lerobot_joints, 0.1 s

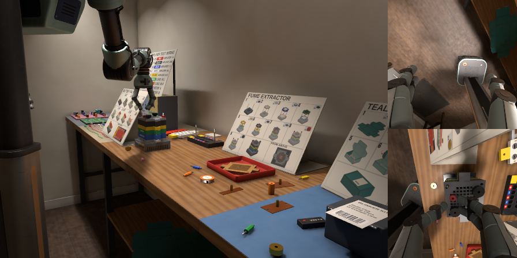R joints 29 -6 77 -5 -106 52, 566 -195 201, 0 0 -100, 64 -77 0, 18, tips 0 -18 146, 12 17 147, -12 17 147. L joints -5 24 123 27 -115 104, 367 309 222, 0 0 -100, 0 -100 0, 126, tips 0 75 145, 12 -74 147, -12 -74 147. Torso joints 892. Base. Camera -796 -615 350, 97 13 -18, 14 -99 0
{"right_j1.pos": 29.1, "right_j2.pos": -5.9, "right_j3.pos": 77.0, "right_j4.pos": -5.4, "right_j5.pos": -105.8, "right_j6.pos": 51.9, "right_grip.pos": 14, "right_thumb_x.pos": 0.0, "right_thumb_y.pos": -17.8, "right_thumb_z.pos": 145.7, "right_index_x.pos": 11.5, "right_index_y.pos": 16.8, "right_index_z.pos": 146.7, "right_middle_x.pos": -11.5, "right_middle_y.pos": 17.4, "right_middle_z.pos": 147.0, "left_j1.pos": -5.1, "left_j2.pos": 24.3, "left_j3.pos": 123.3, "left_j4.pos": 27.0, "left_j5.pos": -115.0, "left_j6.pos": 104.5, "left_grip.pos": 100, "left_thumb_x.pos": 0.0, "left_thumb_y.pos": 75.1, "left_thumb_z.pos": 145.4, "left_index_x.pos": 11.5, "left_index_y.pos": -74.1, "left_index_z.pos": 146.5, "left_middle_x.pos": -11.5, "left_middle_y.pos": -74.1, "left_middle_z.pos": 146.5, "t1.pos": 891.7, "forward.pos": 0.0, "left.pos": 0.0, "turn_left.pos": 0.0}

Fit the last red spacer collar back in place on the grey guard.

{"right_j1.pos": 28.9, "right_j2.pos": -5.8, "right_j3.pos": 75.9, "right_j4.pos": -5.2, "right_j5.pos": -104.5, "right_j6.pos": 52.0, "right_grip.pos": 14, "right_thumb_x.pos": 0.0, "right_thumb_y.pos": -17.8, "right_thumb_z.pos": 145.8, "right_index_x.pos": 11.5, "right_index_y.pos": 16.7, "right_index_z.pos": 146.8, "right_middle_x.pos": -11.5, "right_middle_y.pos": 17.3, "right_middle_z.pos": 147.0, "left_j1.pos": -5.1, "left_j2.pos": 24.3, "left_j3.pos": 123.3, "left_j4.pos": 27.0, "left_j5.pos": -115.0, "left_j6.pos": 104.5, "left_grip.pos": 100, "left_thumb_x.pos": 0.0, "left_thumb_y.pos": 75.1, "left_thumb_z.pos": 145.4, "left_index_x.pos": 11.5, "left_index_y.pos": -74.1, "left_index_z.pos": 146.5, "left_middle_x.pos": -11.5, "left_middle_y.pos": -74.1, "left_middle_z.pos": 146.5, "t1.pos": 891.7, "forward.pos": 0.0, "left.pos": 0.2, "turn_left.pos": 0.0}
